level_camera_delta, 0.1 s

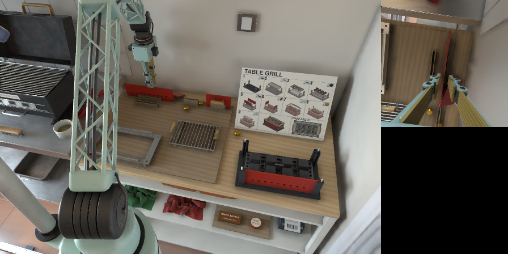R -258 923 1225, 0 100 0, 26 0 97, 26. Base. Camera 1054, -4 72 69, 100 5 0

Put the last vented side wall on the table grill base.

R496504498500500500500 B500500500
